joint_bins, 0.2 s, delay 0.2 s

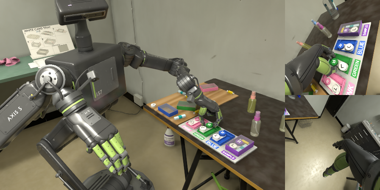R joints 47 75 -12 131 77 -98 43, 381 -328 248, 0 0 -100, 100 0 0, 96, tips 15 -12 123, 21 106 124, 4 106 125, -13 107 122, -28 104 102. L joints 53 49 -63 119 31 -93 81, 475 223 35, 0 0 -100, -92 -38 0, 31, tips 16 -24 124, 24 -69 126, 7 -70 125, -10 -40 66, -21 -40 59. Torso joints 300. Base. Camera 709 -628 620, -51 74 -44, 84 53 -8

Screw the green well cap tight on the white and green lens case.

128 128 128 128 128 128 128 255 128 128 128 128 128 128 128 128 128 128 128 128 128 128 128 128 128 128 128 127 128 129 56 128 130 128 127 127 128 128 131 128 128 128 128 128 128 128 128 128 128 128
